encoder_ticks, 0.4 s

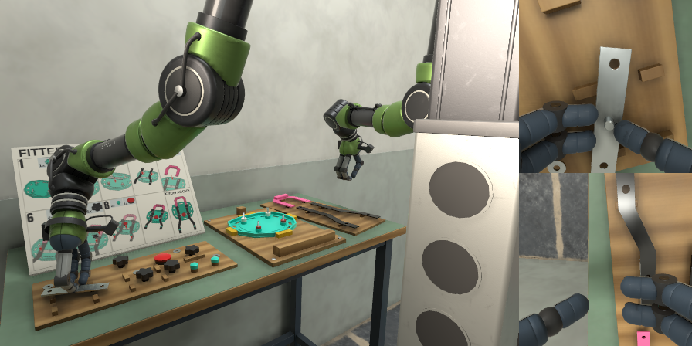R joints 12 -3 95 -41 -78 -107, 448 -380 116, 1 -5 -100, -14 99 -5, 24, tips 0 -21 129, 12 20 131, -12 20 131. L joints 30 13 59 -33 -101 -49, 385 470 19, -5 2 -100, -93 35 5, 12, tips 0 15 129, 12 -14 131, -12 -14 131. Torso joints 813. Base. Camera -286 511 355, 81 -56 -19, -57 -82 0
2188,2016,3133,1582,1159,833,24,0,-21,129,12,20,131,-12,20,131,2389,2201,2717,1676,901,1496,12,0,15,129,12,-14,131,-12,-14,131,813,0,0,2048

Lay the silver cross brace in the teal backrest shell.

2189,2015,3134,1583,1159,832,24,0,-21,129,12,20,131,-12,20,131,2345,2125,2950,1636,792,1373,0,0,8,125,12,-10,129,-12,-8,128,813,0,0,2048
